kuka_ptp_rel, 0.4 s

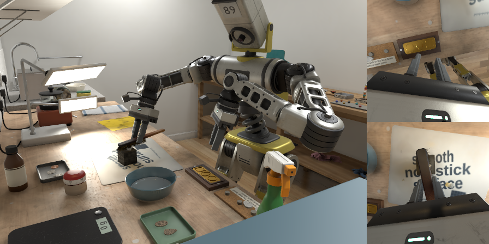R joints 64 45 -65 118 -123 91 56, 459 -158 961, 37 5 -93, 15 -99 0, 24. L joints 66 43 -65 140 -110 99 55, 321 104 988, 24 -16 -96, -56 -83 0, 37. Torso joints 433. Base. Camera 944 734 1324, -59 -75 -29, -79 62 0

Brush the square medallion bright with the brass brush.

R: PTP_REL {A1 1.98, A2 -3.06, A3 0.32, A4 -6.21, A5 0.65, A6 -0.17, A7 -3.22}
R: GRIP(0.0)
L: PTP_REL {A1 -0.03, A2 0.06, A3 0.01, A4 -0.04, A5 0.00, A6 -0.05, A7 -0.08}
